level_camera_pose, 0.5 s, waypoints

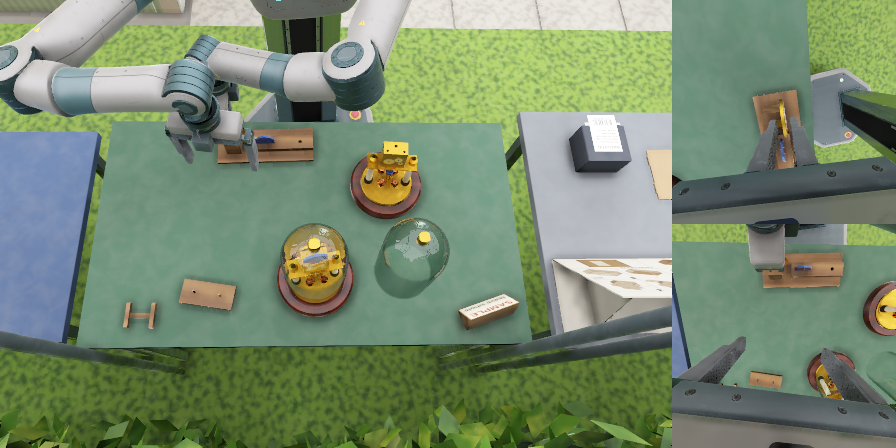R -214 921 470, 1 100 1, 99 -1 -12, 128. L -242 1089 661, 0 100 0, -5 0 100, 22. Base. Camera 1189, 3 94 34, 100 -3 0
R447730367501600501599499488128 L439772415500600500495500600022 B500500500

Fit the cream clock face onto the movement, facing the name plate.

L439774415500600500495500600022 B499499500
